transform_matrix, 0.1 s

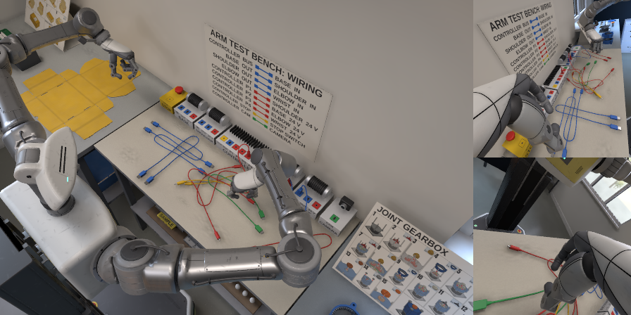R 524 -187 939, 7 11 -99, -71 71 3, 12, tips 16 31 123, 18 71 124, 7 47 80, -11 44 71. L 522 419 1122, -25 -23 -94, -68 74 0, 10, tips 17 -32 122, 18 -70 123, 7 -47 80, -11 -43 71. Base. Camera 8 -637 2058, 45 42 -79, 68 -73 0
right matrix: -0.703 -0.707 0.074 0.524 -0.698 0.707 0.114 -0.187 -0.133 0.029 -0.991 0.939; gripper: 0.012; thumb: 0.016 0.031 0.123; index: 0.018 0.071 0.124; middle: 0.007 0.047 0.080; ring: -0.011 0.044 0.071
left matrix: -0.692 -0.677 -0.252 0.522 -0.637 0.736 -0.229 0.419 0.340 0.003 -0.940 1.122; gripper: 0.010; thumb: 0.017 -0.032 0.122; index: 0.018 -0.070 0.123; middle: 0.007 -0.047 0.080; ring: -0.011 -0.043 0.071
base: 0.000 0.000 0.000

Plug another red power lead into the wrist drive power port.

right matrix: -0.645 -0.764 -0.016 0.502 -0.764 0.645 0.014 -0.176 0.000 0.021 -1.000 0.933; middle: 0.006 0.048 0.080; ring: -0.011 0.043 0.071
left matrix: -0.692 -0.677 -0.252 0.522 -0.637 0.736 -0.229 0.419 0.340 0.002 -0.940 1.122; index: 0.018 -0.069 0.123; middle: 0.007 -0.047 0.079
